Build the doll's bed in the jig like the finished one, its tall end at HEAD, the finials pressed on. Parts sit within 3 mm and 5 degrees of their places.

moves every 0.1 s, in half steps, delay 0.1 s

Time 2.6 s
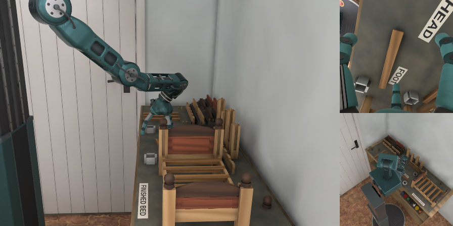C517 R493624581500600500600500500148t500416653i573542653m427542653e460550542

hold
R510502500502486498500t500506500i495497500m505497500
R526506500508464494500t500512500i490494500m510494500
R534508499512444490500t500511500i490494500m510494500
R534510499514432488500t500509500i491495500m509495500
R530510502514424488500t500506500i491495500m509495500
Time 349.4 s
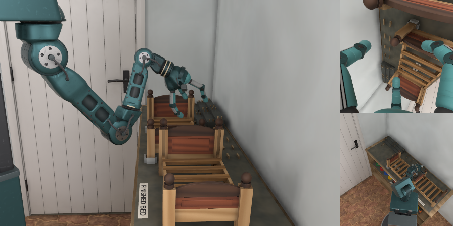C517 R521576532545584530412535533103t500440653i552530652m448530653e457593504

hold
hold
hold
hold
hold
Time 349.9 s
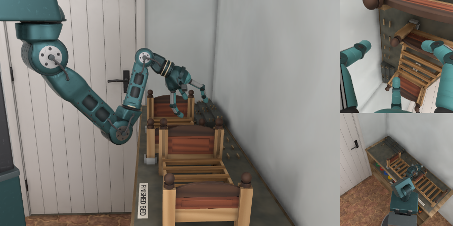C517 R521576532545584530412535533103t500440653i552530652m448530653e457593504

hold
hold
hold
hold
hold
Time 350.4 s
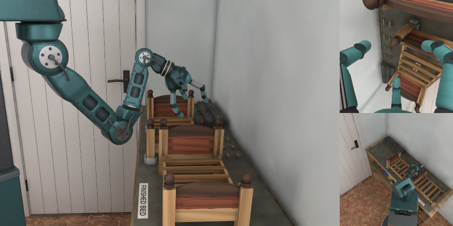C517 R521576533545584530412535533103t500440653i552530652m448530653e457593504

done
